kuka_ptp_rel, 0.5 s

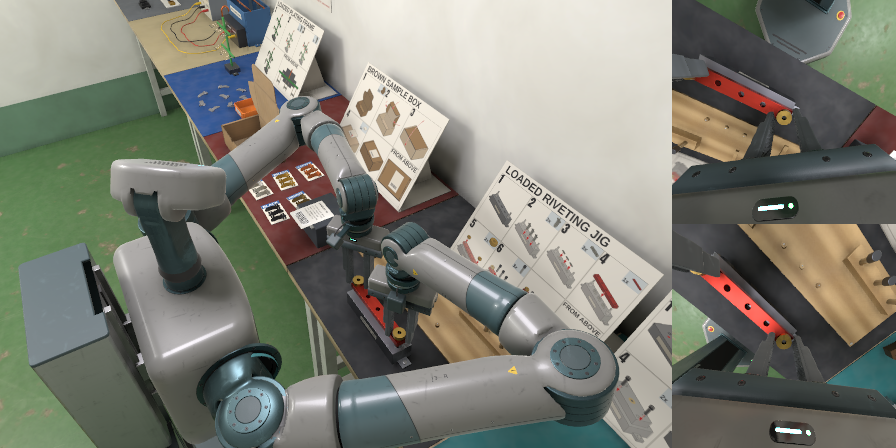R joints 103 31 -94 132 -80 84 65, 421 -94 905, 0 0 -100, 57 -82 0, 34. L joints 96 28 -86 131 98 -92 -42, 423 78 906, 0 0 -100, -57 82 0, 34. Torso joints 594. Base. Camera 28 -600 1804, 33 66 -68, 87 -49 -4

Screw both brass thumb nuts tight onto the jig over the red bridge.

R: PTP_REL {A1 -2.66, A2 -0.17, A3 3.06, A4 0.02, A5 -0.73, A6 3.01, A7 -55.62}
L: PTP_REL {A1 2.02, A2 0.06, A3 -2.36, A4 0.10, A5 0.36, A6 2.12, A7 56.14}
